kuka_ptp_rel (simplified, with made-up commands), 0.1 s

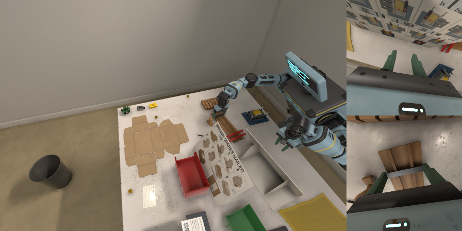R joints 131 10 -100 44 -80 87 -73, 692 -138 26, -1 1 -100, -96 -27 0, 95. L joints 153 54 -91 96 109 -109 61, 506 320 221, 0 -1 -100, 28 -96 1, 40. Torso joints 263. Base. Camera 1188 733 1107, -7 -65 -75, -99 15 -3

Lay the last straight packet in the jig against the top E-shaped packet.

R: PTP_REL {A1 0.22, A2 0.03, A3 0.08, A4 0.05, A5 0.06, A6 0.22, A7 0.02}
R: GRIP(81.6)
L: PTP_REL {A1 0.00, A2 -0.03, A3 0.02, A4 0.06, A5 0.03, A6 0.01, A7 0.09}
